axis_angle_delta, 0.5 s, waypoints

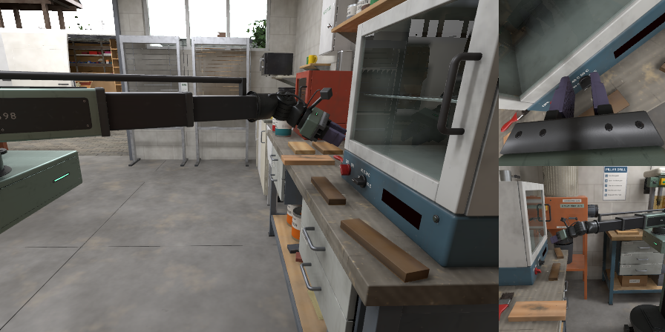R 848 275 1092, 86 -24 -44, -39 -87 -29, 26. Base. Camera 562 -489 1227, 4 96 -28, 100 -4 1

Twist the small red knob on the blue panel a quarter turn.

position: 1.0 11.1 1.8; rotation: -0.93 0.17 0.32 48.7
base: 0.0 0.0 0.0
